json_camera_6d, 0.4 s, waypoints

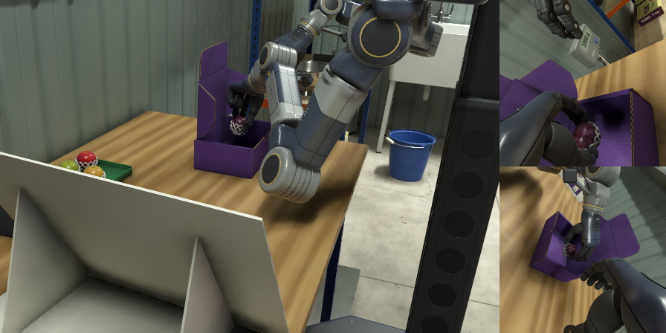R 84 -247 1461, -38 81 45, -58 17 -80, 73, tips 15 3 124, 21 91 125, 4 90 125, -13 91 122, -27 91 108. L -19 -114 1347, -30 85 43, 29 51 -81, 40, tips 16 -18 124, 23 -72 125, 6 -74 125, -10 -42 56, -22 -42 51. Base. Camera 1280, 6 -92 -38
{"right": {"position": [0.084, -0.247, 1.461], "rotation": [0.724, 0.560, -0.403, -0.577, 0.170, -0.799], "gripper": 0.073, "thumb": [0.015, 0.003, 0.124], "index": [0.021, 0.091, 0.125], "middle": [0.004, 0.090, 0.125], "ring": [-0.013, 0.091, 0.122], "little": [-0.027, 0.091, 0.108]}, "left": {"position": [-0.019, -0.114, 1.347], "rotation": [0.909, 0.121, 0.399, 0.289, 0.507, -0.812], "gripper": 0.040, "thumb": [0.016, -0.018, 0.124], "index": [0.023, -0.072, 0.125], "middle": [0.006, -0.074, 0.125], "ring": [-0.010, -0.042, 0.056], "little": [-0.022, -0.042, 0.051]}, "base": [0.000, 0.000, 0.000]}

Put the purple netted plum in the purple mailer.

{"right": {"position": [0.084, -0.247, 1.460], "rotation": [0.724, 0.561, -0.402, -0.576, 0.171, -0.799], "gripper": 0.073, "thumb": [0.015, 0.002, 0.124], "index": [0.021, 0.091, 0.125], "middle": [0.004, 0.090, 0.125], "ring": [-0.013, 0.091, 0.122], "little": [-0.027, 0.093, 0.108]}, "left": {"position": [-0.039, -0.071, 1.369], "rotation": [0.910, 0.118, 0.398, 0.287, 0.513, -0.809], "gripper": 0.025, "thumb": [0.016, -0.024, 0.123], "index": [0.023, -0.070, 0.124], "middle": [0.006, -0.069, 0.124], "ring": [-0.010, -0.043, 0.056], "little": [-0.022, -0.042, 0.051]}, "base": [0.000, 0.000, 0.000]}
